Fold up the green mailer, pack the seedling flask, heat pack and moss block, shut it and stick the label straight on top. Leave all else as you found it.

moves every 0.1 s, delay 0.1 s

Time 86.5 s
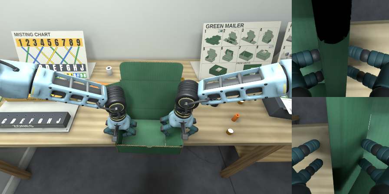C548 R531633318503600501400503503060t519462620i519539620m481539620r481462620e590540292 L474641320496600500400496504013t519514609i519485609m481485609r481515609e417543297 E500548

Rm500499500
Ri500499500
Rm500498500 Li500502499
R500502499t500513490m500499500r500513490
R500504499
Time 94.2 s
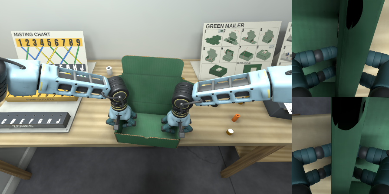C548 R532640326504600500400504504005t519491608i519512608m481510607r481489609e588547294 L474640332496600500400496505005t519511607i519490607m481488608r481509607e420546297 E500548

R500502528 L501504514
R500502520r500507495 L501504505
R499504511
Rr500506496 Li500506496
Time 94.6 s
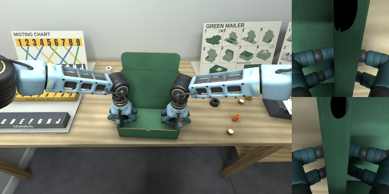C548 R532641333504600500400504503005t519490609i519511608m481511608r481490609e585549295 L474641336496600500400496504005t519510607i519489607m481489608r481510608e422548298 E500548

Lm500506495
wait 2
Rt500501499i500499499m500499499r500503498 Lt500499499i500503498m500503498r500497498
Rt500500501i500500501m500501500r500501500 Lt500499500i500499500m500501500r500501500
Rt500498500i500502500m500502500r500498500 Lt500502500i500498500m500498500r500502500
Rt500496500i500504500m500504500r500496500 Lt500504500i500496500m500496500r500504500
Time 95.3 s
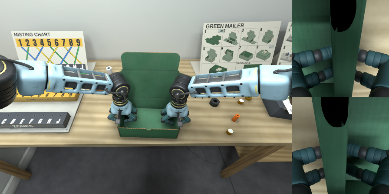C548 R532641334504600501400504503007t519489609i519512608m481512608r481488609e585549296 L474641337496600500400496504007t519511608i519488608m481488609r481511608e422548298 E500548

Rt500490499i500511500m500511500r500489499 Lt500511500i500489500m500489500r500511500
Rt500484502i500515504m500515504r500482502 Lt500517504i500485504m500484503r500518503
R500501499t500486503i500512504m500512504r500486503 Lt500513504i500488504m500488503r500514504
Rt500492502r500492502 Lr500508503
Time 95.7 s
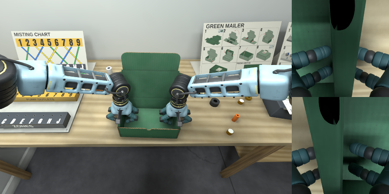C548 R532641334504600501400504503033t519475611i519524611m481524610r481474611e585549296 L474641336496600500400496504034t519526610i519476610m481475611r481525610e422548298 E500548

Rt500498501i500503501r500498501
hold
R500499499 L500499499
R500495499 L500495499
R500485499 L500485499
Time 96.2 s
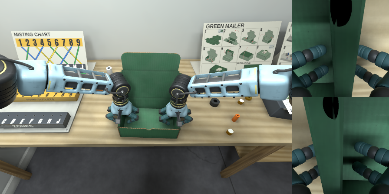C548 R532641334504600500400504503038t519473612i519527612m481527612r481473612e585549296 L474641336496600500400496504038t519527611i519473612m481473611r481527612e422548298 E500548

R500471499e503484497 L500471499
R500456499e506476494 L500455498
R500444498 L499443498
R504438498499498500500 L497437494
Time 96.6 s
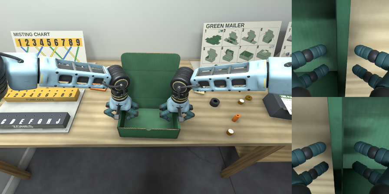C548 R532628334504600501400504503038t519473612i519527612m481527612r481473612e587542293 L474628336496600501400496504038t519527611i519473612m481473612r481527612e419541296 E500548

R510438498499495500500 L493437489e486468486
R518444498499490500500 L487444478
R527452496499484500500 L479455465
R532461496499479500500 L473465453
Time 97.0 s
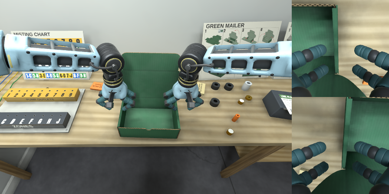C548 R537609333503600501400503493038t519473612i519527612m481527612r481473612e594534288 L471609330496600501400496504038t519527611i519473612m481473612r481527612e412530290 E500548

R531470496499477499500 L470473448
R526480498499476499500 L473479452
R520489501499476500500 L479486462
R520495504499476500500 L487491475
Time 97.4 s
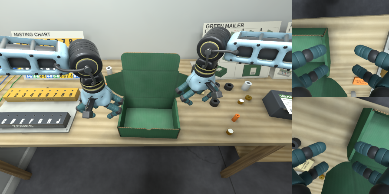C548 R546601333503600501406503466038t519473612i519527612m481527612r481473612e601534283 L462601315496600502400496504038t519527611i519473612m481473612r481527612e399527280 E500548

R525498507499476500500 L493496487
R533499508499476500500
R539499510500477500500
R538498509500480500500
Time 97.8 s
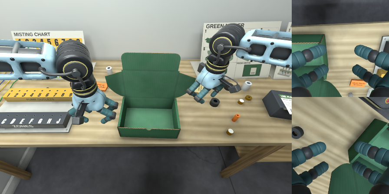C548 R556600336502600501419502442038t519473612i519527612m481527612r481473612e606536279 L460600312496600500400496504038t519527611i519473612m481473612r481527612e396527277 E500548

R532498507500485500500
R521499504500490500500
Re501498498
hold
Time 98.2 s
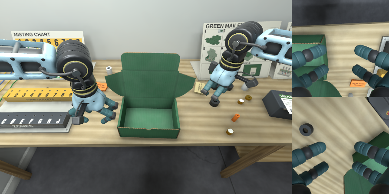C548 R564600338501600501428501430038t519473612i519527612m481527612r481473612e609537276 L460600312495600500400495504038t519527611i519473612m481473612r481527612e396527277 E500548

R500499500
R500499499500500499500
hold
hold
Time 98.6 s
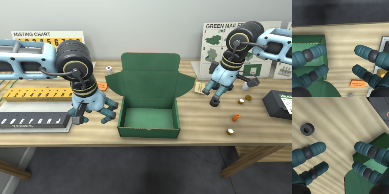C548 R565600338502600501429502430038t519473612i519527612m481527612r481473612e609536276 L460600312495600500400495504038t519527611i519473612m481473612r481527612e396527277 E500548

hold
L499500498
R500499498
hold
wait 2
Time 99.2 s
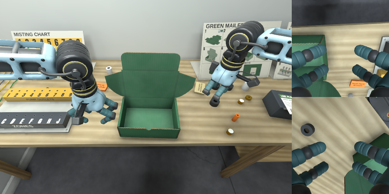C548 R565600338502600501429502430038t519473612i519527612m481527612r481473612e609536276 L460600312495600500400495504038t519527611i519473612m481473612r481527612e396527277 E500548

hold
B501497500
B502490500
B503483500
B503475500
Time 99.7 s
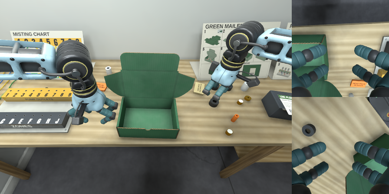C548 R565600338502600501429502430038t519473612i519527612m481527612r481473612e609536276 L460600312496600500400496504038t519527611i519473612m481473612r481527612e396527277 E500548

B505469499
L502499499 B506462499
B507456499
B508450500
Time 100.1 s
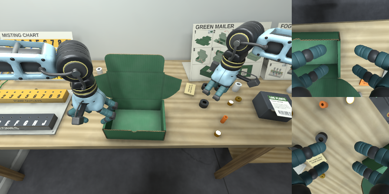C548 R565600338502600501429502430038t519473612i519527612m481527612r481473612e607536276 L460600312496600500400496504038t519527611i519473612m481473612r481527612e394527277 E500548

B509446500
B509441499
B510437499
B511434499
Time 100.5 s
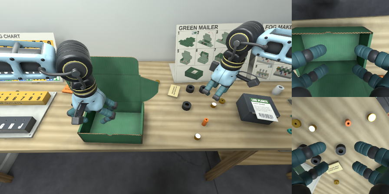C548 R565600338502600501429502430038t519473612i519527612m481527612r481473612e606536276 L460600312496600500400495504038t519527611i519473612m481473612r481527612e393527277 E500548

B511432499
B511430499
B511429499
B511430499
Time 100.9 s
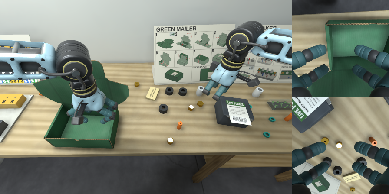C548 R565600338502600501429502430038t519473612i519527612m481527612r481473612e605536275 L460600312495600500400495504038t519527611i519473612m481473612r481527612e393527277 E500548

B511430499
B511432500
B511434500
B510437499
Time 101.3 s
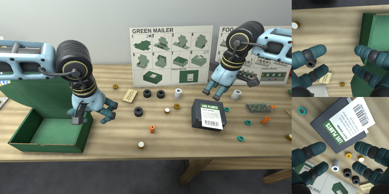C548 R565600338502600501429502430038t519473612i519527612m481527612r481473612e608536276 L460600312495600500400495504038t519527611i519473612m481473612r481527612e396527277 E500548

B509440499
B509445499
B508450499
B507456499
